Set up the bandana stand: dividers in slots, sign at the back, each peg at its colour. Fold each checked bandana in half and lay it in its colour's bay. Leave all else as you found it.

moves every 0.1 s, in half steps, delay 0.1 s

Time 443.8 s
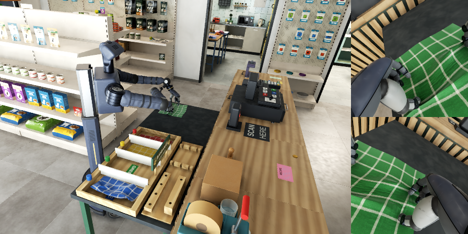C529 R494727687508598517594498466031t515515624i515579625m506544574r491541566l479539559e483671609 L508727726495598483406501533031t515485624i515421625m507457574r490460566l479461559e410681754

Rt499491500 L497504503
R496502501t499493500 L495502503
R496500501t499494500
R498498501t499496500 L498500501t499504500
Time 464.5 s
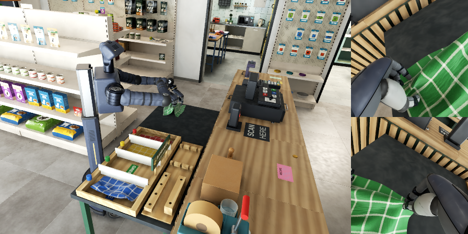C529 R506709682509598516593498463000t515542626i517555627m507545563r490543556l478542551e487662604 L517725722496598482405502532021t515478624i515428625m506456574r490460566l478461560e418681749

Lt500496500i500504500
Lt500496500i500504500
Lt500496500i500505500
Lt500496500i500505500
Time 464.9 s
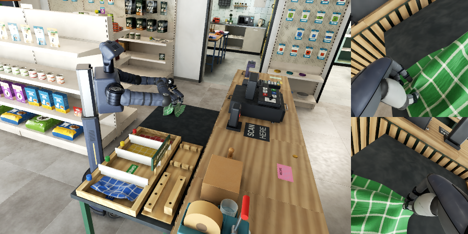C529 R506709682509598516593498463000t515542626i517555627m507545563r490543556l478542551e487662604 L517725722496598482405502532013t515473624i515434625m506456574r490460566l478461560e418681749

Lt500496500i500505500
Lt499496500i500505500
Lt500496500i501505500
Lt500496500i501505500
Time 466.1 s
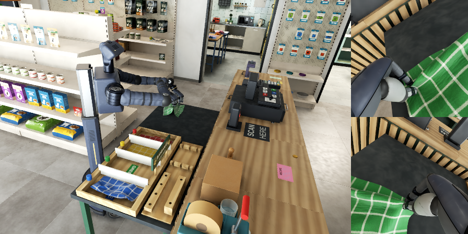C529 R506709682509598516593498463000t515542626i517555627m507545563r490543556l478542551e487662604 L517725722496598482405502532000t515463626i517448626m506456574r490460566l478461560e418681749

Lt501481494i502515494m500500497r500500497l501500498
Lt502474490i504523490l501500497
Lt503472489i505525488m500500497r500500497
Lm500500497r500500497l501500497
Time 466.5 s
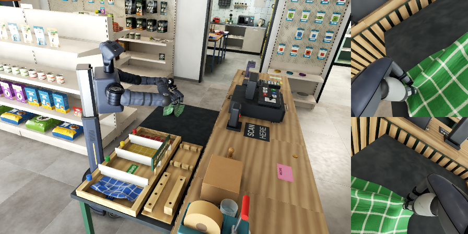C529 R506709682509598516593498463000t515542626i517555627m507545563r490543556l478542551e487662604 L517725722496598482405502532000t515462626i517449626m506456572r490460564l479461558e418681749

Lm500500497r500500497
Lm500500497r500500497l500500498
Lm500500497r500500497l500500498
Lm500500497l500500498
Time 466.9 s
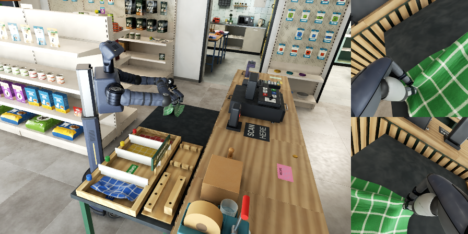C529 R506709682509598516593498463000t515542626i517555627m507545563r490543556l478542551e487662604 L517725722496598482405502532000t515461626i517448626m506456568r490460560l479461555e418681749

Lm500500497r500499497l500499498
R500496500 L500494500m500500497l500499498
R500494498 L500488498
R499490498 L500476498m500499498r499499499l500499499
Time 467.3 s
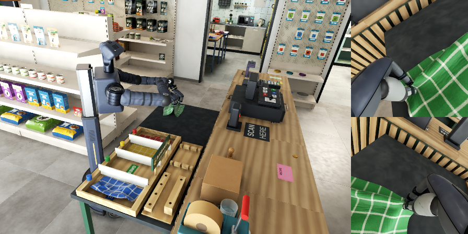C529 R506708683509598516593498463000t515542626i517555627m507545563r490543556l478542551e487661604 L517724722496598482405502532000t515461626i517448626m506456564r490459557l479460552e418681749

R499486498500498500500 L500466500l500499499
R499482498500496500500 L502456500502500499500r500499499
R499480498502496500500e506484493 L502450499r500498499l500499499e506474510
R497478497502496500500 L502448499
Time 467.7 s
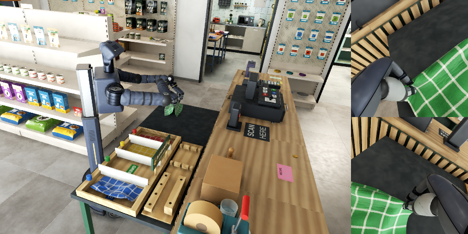C529 R506705682508598517593498465000t515542626i517555627m507545563r490543556l478542551e488660603 L517717722497598483405502532000t515461626i517448626m506455563r490458556l478459551e418679750

R497478497 L500448498502500500500
R497480497500496500500 L500448498
R499480498500496500500 L502448499
R501474496500496500500 L504446499
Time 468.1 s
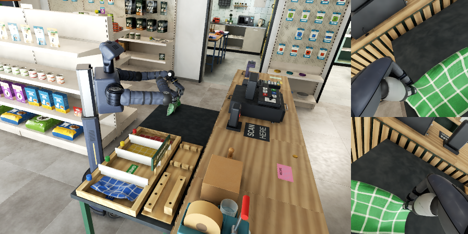C529 R505701682508598518594498467000t515542626i517555627m507545563r490543556l478542551e489657602 L518706721496599484405502532000t515461626i517448626m506455563r490457556l478458551e420674752

R503468495500496500500 L505444497502500500500
R506458493500496500500 L508440494504498499500
R508448492500494500500e507452487 L511438490
R510440492500494500500e506438483 L513434489e522464493
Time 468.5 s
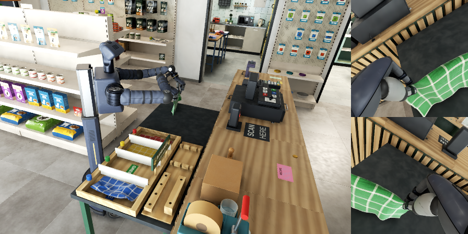C529 R506693681507598518595499470000t515542626i517555627m507545563r490543556l478542551e489654600 L519693721497599486405502531000t515461626i517448626m506455563r490457556l478458551e423669752

R512434491500494500500e504448484 L515432489502500500500
R515430489501494502500e502450482 L517432490504498499500
R513434489501494502500e499438479 L515436487504498499500
R515432489500494500500e496442481 L515434489504498499500
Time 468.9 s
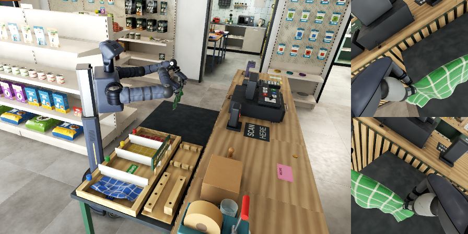C529 R509679679506598519597499474000t515542626i517555627m507545563r490543556l478542551e490642597 L522680718497599488405501531000t515461626i517448626m506455563r490457556l478458551e428660750

R515430489500494500500 L515428489504500499500
R515432489500494500500 L515432489504500501500
R515432489500496500500 L515432487504500501500
R515434489500496502500 L515434487504498499500
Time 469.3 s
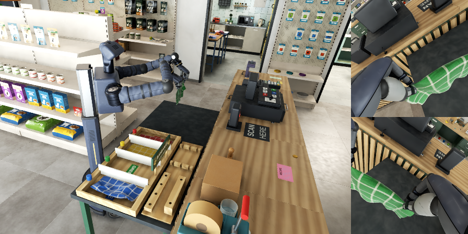C529 R512665676505598519598499479000t515542626i517555627m507545563r490543556l478542551e490632593 L526665716497599490405500530000t515461626i517448626m506455563r490457556l478458551e434652746

R514434491500494502500e491454488 L515434489
R512440493500494500500e487446485 L512440491502498499500
R510448492e488456489 L510448492
R508464494500496500500 L508464494502500500500
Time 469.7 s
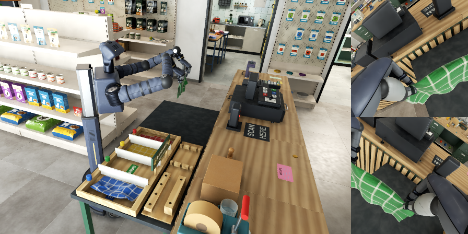C529 R515651675503598519598500482000t515542626i517555627m507545563r490543556l478542551e488623591 L529651714498600492404501529000t515461626i517448626m506455563r490457556l478458551e439643741

R505476497 L507476496502500500500
R502490499 L504490499
hold
hold
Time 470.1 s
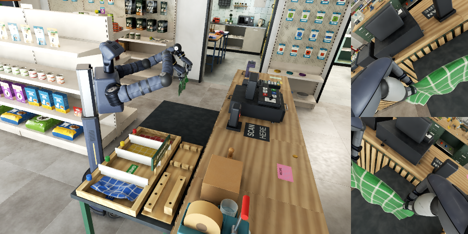C529 R516647674503598519599500484000t515542626i517555627m507545563r490543556l478542551e487620590 L530647713498600493404500529000t515461626i517448626m506455563r490457556l478458551e441639738

hold
R500500500
hold
hold
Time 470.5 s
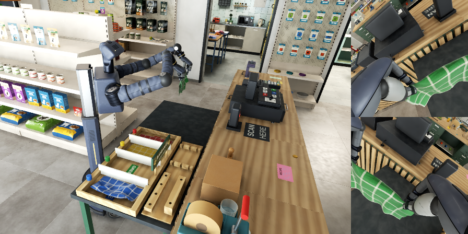C529 R516647674503598519599500484000t515542626i517555627m507545563r490543556l478542551e487620590 L530647714498600493404500529000t515461626i517448626m506455563r490457556l478458551e441639738

hold
hold
hold
hold
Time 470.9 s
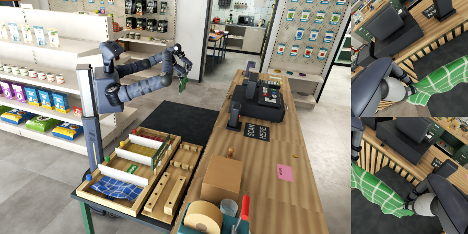C529 R516647674503598519599500484000t515542626i517555627m507545563r490543556l478542551e487620590 L530647714498600493404500529000t515461626i517448626m506455563r490457556l478458551e441639738

hold
hold
hold
hold
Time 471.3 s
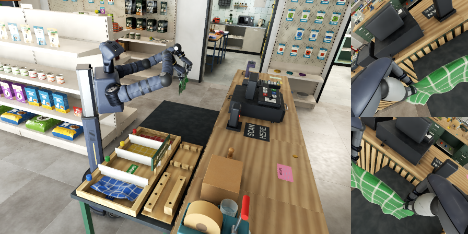C529 R516647674503598519599500484000t515542626i517555627m507545563r490543556l478542551e487620590 L530647714498600493404500529000t515461626i517448626m506455563r490457556l478458551e441639738

hold
R500492500 L500492500
R500482500 L500482500
R500474500 L499472498
R498470500 L499470498
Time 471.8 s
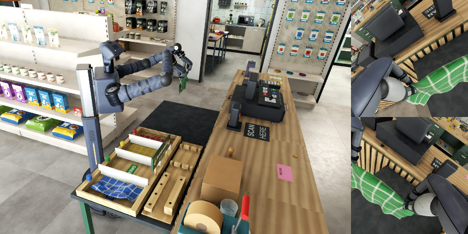C529 R516645674503598519599500484000t515542626i517555627m507545563r490543556l478542551e487619591 L530646714498600493404500529000t515461626i517448626m506455563r490457556l478458551e441638737

R498472500 L500472498
R498480500 L500478500
R500490500
hold
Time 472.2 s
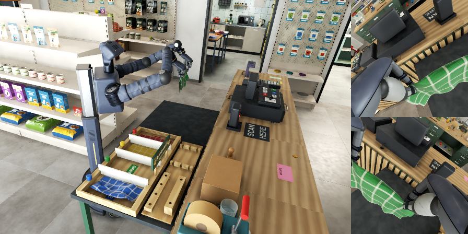C529 R516640674503598519599500484000t515542626i517555627m507545563r490543556l478542551e485617591 L530640713498600493404500529000t515461626i517448626m506455563r490457556l478458551e442634735

L500500500
hold
hold
hold
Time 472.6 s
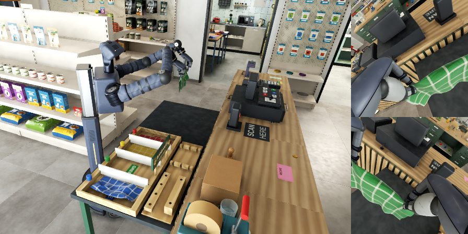C529 R516640674503598519599500484000t515542626i517555627m507545563r490543556l478542551e485616592 L530640714498600493404500529000t515461626i517448626m506455563r490457556l478458551e442634735

hold
hold
B500500498
B500500494
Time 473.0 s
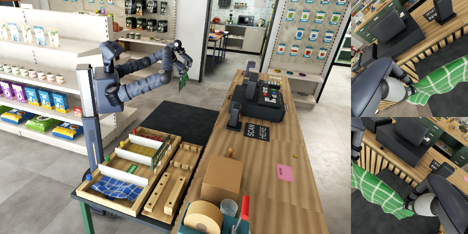C529 R516640674503598519599500484000t515542626i517555627m507545563r490543556l478542551e485617592 L530640713498600493404500529000t515461626i517448626m506455563r490457556l478458551e442634735

B500500487
B500500479
R501498496 L501500496 B500500471
B500500465
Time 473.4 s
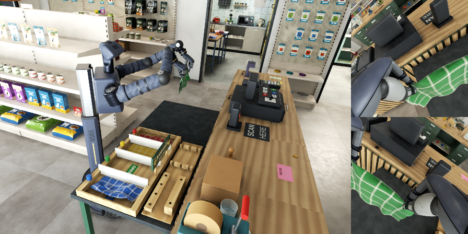C529 R518640668504598519598500479000t515542626i517555627m507545563r490543556l478542551e484617588 L533640707498600493406500533000t515461626i517448626m506455563r490457556l478458551e446634733

B500500459
R500500498 L500498498 B500500454
B500500448
B500500443
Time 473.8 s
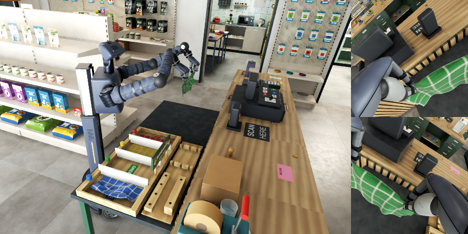C529 R522640649506598518594500467000t515542626i517555627m507545563r490543556l478542551e479616575 L542640686497600494411500545000t515461626i517448626m506455563r490457556l478458551e458634724

R499500498 L499500496 B500500437
B500500432
R499500498 B500500428
Lt503474489 B500500425
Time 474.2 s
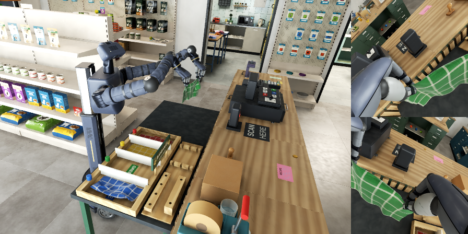C529 R524640621510598517586500450000t515542626i517555626m507545563r490543556l478542551e467617557 L550640653496600494421500561000t514461625i517448626m506455563r490457556l478458551e474634707

B500500422
R498498500 B500500419
B500500417
L499498498 B500500415
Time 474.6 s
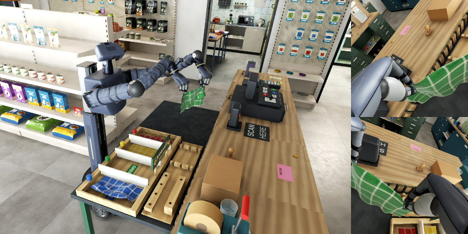C529 R518640587513598514572500431000t515542626i517554626m507545563r490543556l478542551e449617538 L552640612495600496437500578000t514461625i517449626m506455563r490457556l478458551e490634683

R498500500500502500500 B500500414
B500500413
B500500413
R498498500 B500500413
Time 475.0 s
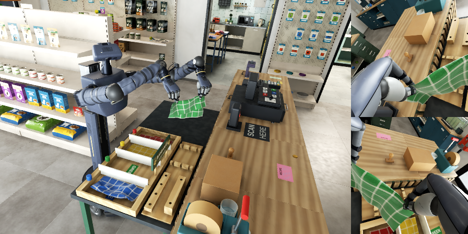C529 R503640552517598510552500414000t514543625i517554626m507545563r490543556l478542551e424617523 L542640568494600497459500591000t513461625i517449626m506455563r490457556l478458551e500634652

B500500415
B500500417
B500500419
B500500422
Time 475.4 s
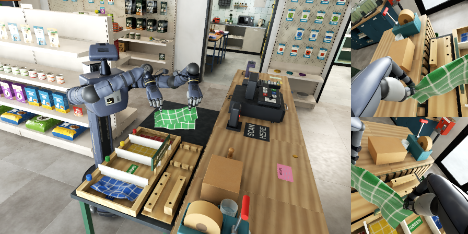C529 R480640523519598506529500404000t514543625i517554626m507545563r490543556l478542551e397617514 L522640529493600499483500599000t511460625i517449625m506455563r490457556l478458551e502634620

B500500425
R501500502 B500500429
L501500502i504522489 B500500433
B500500438
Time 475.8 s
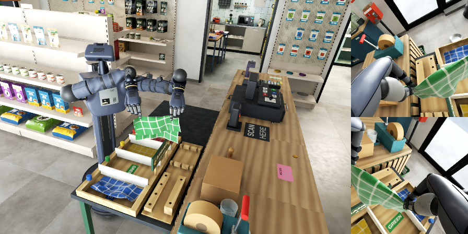C529 R455640503519598502507500400000t514543625i517554626m507545563r490543556l478542551e371617513 L497640499493600500505500600000t509459624i517451625m506455563r490457556l478458551e498634593

B500500443
B500500449
B500500455
L501498502 B500500461
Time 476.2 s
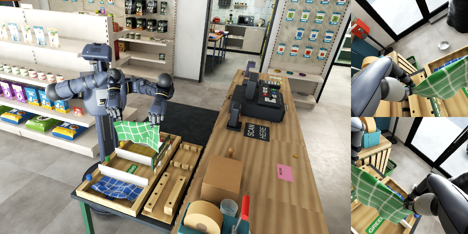C529 R434640492519598498491500400000t514543625i517554626m507545563r490543556l478542551e352617516 L475640481493600502521500598000t509459624i518451625m506455563r490457556l478458551e490634572

B500500467
B500500474
R501498502 L502500500 B500500481
R504498501 B500500487
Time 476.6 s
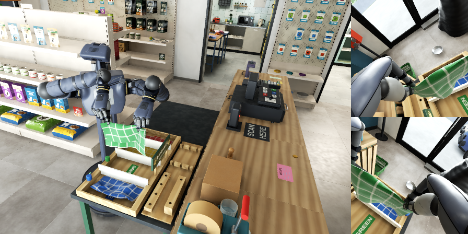C529 R421640487519598497482500402000t514543625i517554626m507545563r490543556l478542551e340617519 L461640473493600502530500595000t508459624i518451625m506455563r490457556l478458551e484634561

R504500501500498500500 L503500503
L503500503
hold
hold
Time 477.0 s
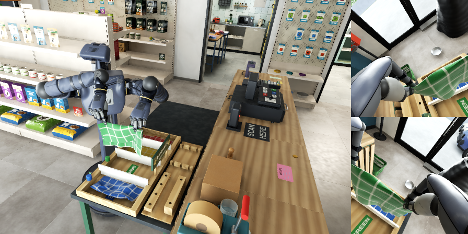C529 R419640487519598497481500402000t514543625i517554626m507545563r490543556l478542551e338617520 L459640472493600502532500595000t508459624i518451625m506455563r490457556l478458551e483634559

hold
hold
hold
hold
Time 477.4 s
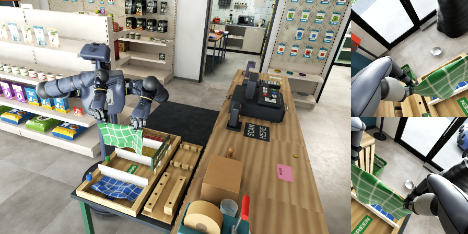C529 R420640487519598497481500402000t514543625i517554626m507545563r490543556l478542551e338617519 L459640472493600502532500595000t508459624i518451625m506455563r490457556l478458551e483634559

hold
hold
hold
hold
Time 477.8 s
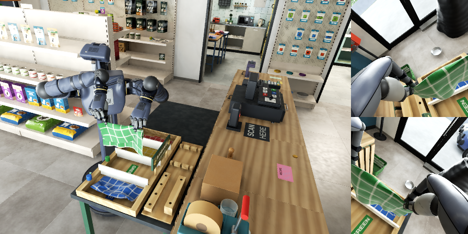C529 R420640487519598497481500402000t514543625i517554626m507545563r490543556l478542551e338617519 L459640472493600502531500595000t508459624i518451625m506455563r490457556l478458551e483634559

hold
hold
hold
hold
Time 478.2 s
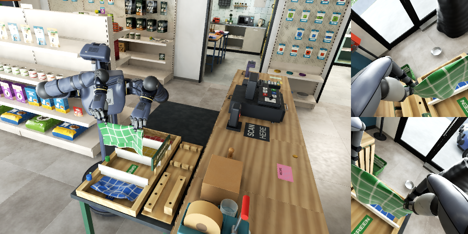C529 R420640487519598497481500402000t514543625i517554626m507545563r490543556l478542551e338617519 L459640472493600502531500595000t508459624i518451625m506455563r490457556l478458551e483634559

hold
hold
hold
hold
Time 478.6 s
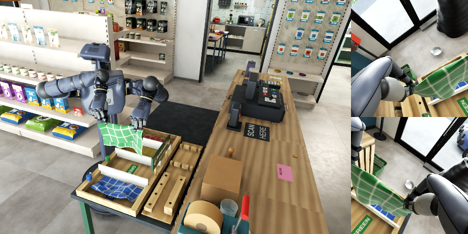C529 R420640487519598497481500402000t514543625i517554626m507545563r490543556l478542551e338617519 L459640472493600502531500595000t508459624i518451625m506455563r490457556l478458551e483634559

hold
hold
R500508502 L499506504
R501516506 L500514508
R502532511500498500500 L503526513
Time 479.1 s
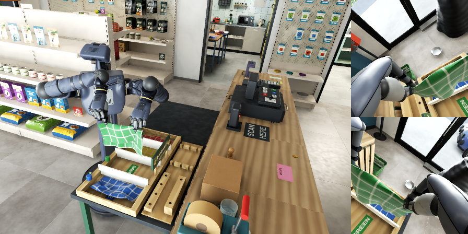C529 R420641487519598497481500402000t514543625i517554626m507545563r490543556l478542551e338617519 L459640473493600502532500595000t508459624i518451625m506455563r490457556l478458551e483634559

R502544517 L502536519
R504558519500498500500 L503546523500502500500
R503564521500496500500 L502552527
R503568523 L503556530
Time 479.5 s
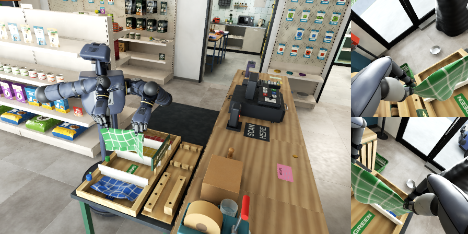C529 R420651490519598497483500401000t514543625i517554626m507545563r490543556l478542551e337622517 L459649477494600502532500595000t508459624i518451625m506455563r490457556l478458551e489641562

R503566523500496500500e492526492 L502556527
R503564521 L502554525502502500500
R502562517500498500500 L501550523
R501556513502498500500 L499548514
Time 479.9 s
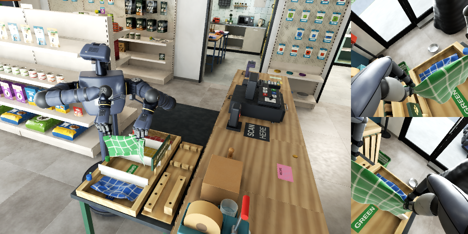C529 R421665495519598497485500401000t514543625i517554626m507545563r490543556l478542551e335628515 L460661482494600502533500594000t508459624i518451625m506455563r490457556l478458551e495650568

R501550506 L500546508
R500546502 L499544504
R498542500 L500540500
R498536500 L499536498e506512510
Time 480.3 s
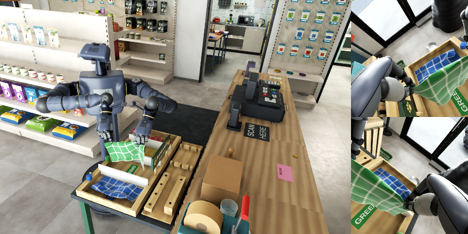C529 R421676496519598498486501401000t514543625i517554626m507545563r490543556l478542551e335634514 L460670484494600503533500594000t508459624i518451625m506455563r490457556l478458551e498656571

R498532500 L498532500
R500522500 L500520500
R500514500 L500512500
R500506500 L500506500
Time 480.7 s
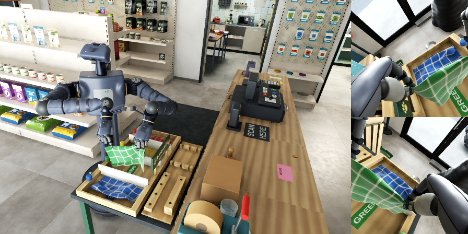C529 R421682496519598498486501401000t514543625i517554626m507545563r490543556l478542551e335638514 L460676484494600503533500594000t508459624i518451625m506455563r490457556l478458551e498659573

hold
R500500500498500500500
hold
hold
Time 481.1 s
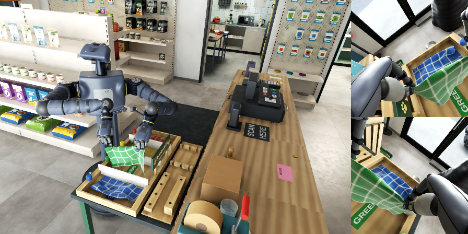C529 R421683496519598497486500401000t514543625i517554626m507545563r490543556l478542551e335639514 L460677484494600503533500594000t508459624i518451625m506455563r490457556l478458551e498659573

hold
hold
hold
hold
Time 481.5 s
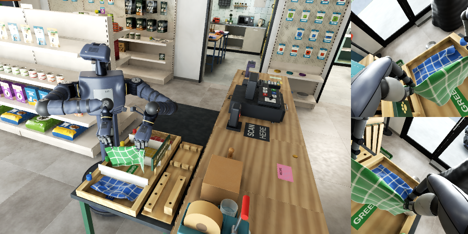C529 R421683496519598497486500401000t514543625i517554626m507545563r490543556l478542551e335639514 L460677484494600503533500594000t508459624i518451625m506455563r490457556l478458551e498659573

R498498500 L500504498
R497500497 L499508496
R496502493500500498500e492494500 L498516491500500502500
R496504491 L497524487
R495502486 L494528482
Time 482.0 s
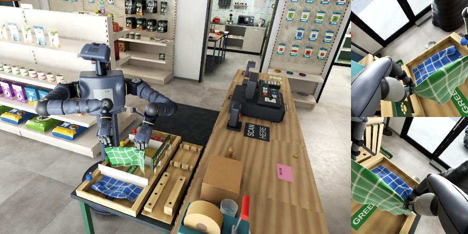C529 R420683495520598497486500401000t514543625i517554626m507545563r490543556l478542551e334638513 L460678483493600502533500594000t508459624i518451625m506455563r490457556l478458551e498660573

R493504484500500498500 L493526478
R492506480 L489522475500500502500
R491506477 L490518473
R491504475 L488510471500500500500
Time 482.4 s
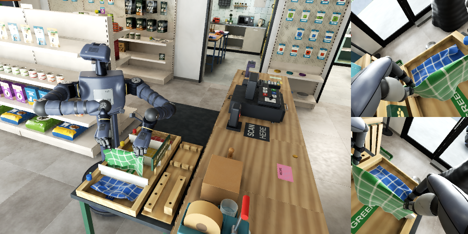C529 R419684492521598498486501401000t514543625i517554626m507545563r490543556l478542551e332639513 L458684478492600503533500594000t508459624i518451625m506455563r490457556l478458551e495662570

R491504475 L488506471
R489506475 L488506471
R488506474 L488506471
R489506475498500500500 L489504469
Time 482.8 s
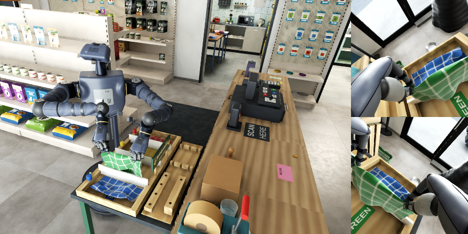C529 R417685487521598498486501401000t514543625i517554626m507545563r490543556l478542551e330640513 L456686472492600503533500594000t508459624i518451625m506455563r490457556l478458551e490662565

R491504475 L487504468
R491504477 L490506473
R492504480 L491506479
R495502486 L493504484
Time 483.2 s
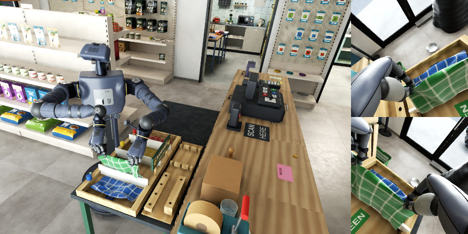C529 R415686481521598497486500401000t514543625i517554626m507545563r490543556l478542551e328641513 L453687465492600503533500594000t508459624i518451625m506455563r490457556l478458551e485661560

R497500493 L496502489
R499500498
hold
hold
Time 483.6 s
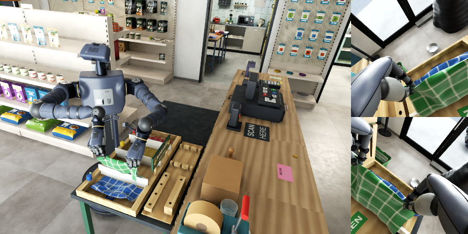C529 R415686479521598497487500401000t514543625i517554626m507545563r490543556l478542551e327642513 L453688463492600503533500594000t508459624i518451625m506455563r490457556l478458551e482661559

hold
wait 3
R500504500 L500502500
R500508500 L500506502
R500514502 L500514502
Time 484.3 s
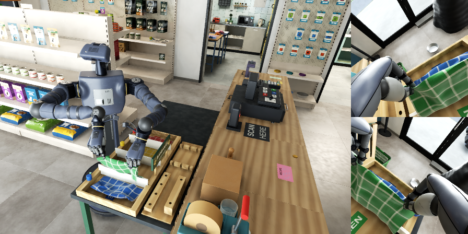C529 R415687479521598497486500401000t514543625i517554626m507545563r490543556l478542551e327642513 L453688463492600503533500594000t508459624i518451625m506455563r490457556l478458551e482661559

R500522502 L500520502
R501528502 L501528502
R501530502e500506500 L501530504500500498500
R503528505e500506500 L503528505499500498500
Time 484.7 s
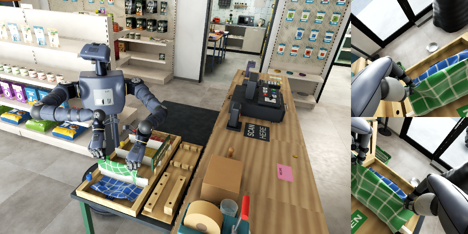C529 R415692479521598497486500401000t514543625i517554626m507545563r490543556l478542551e327644513 L453693463492600503533500594000t508459624i518451625m506455563r490457556l478458551e483663559

R502524509 L503524507
R505520514 L504520511
R506516518 L503516515500500498500
R507510522 L504512517
